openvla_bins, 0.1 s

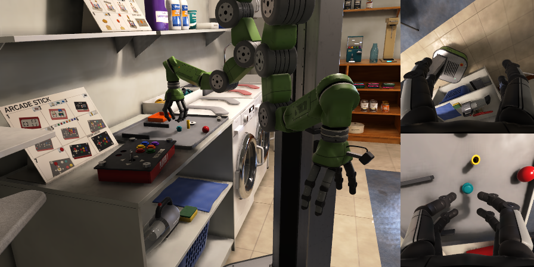R -119 -75 1637, 5 96 29, 85 11 -51, 38, tips 18 -27 147, 18 27 146, -18 27 146, -18 -27 146. L 317 155 816, 5 96 29, -79 22 -58, 126, tips 18 74 147, 18 -74 147, -18 -74 147, -18 74 147. Base. Camera 477, -5 -96 -29

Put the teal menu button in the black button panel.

129 136 130 128 128 128 78 128 128 128 128 128 128 128 128 128 128 128 128 128 128 128 128 128 128 255 128 128 128 128 128 128 128 128 128 128 128 128 128 128 128
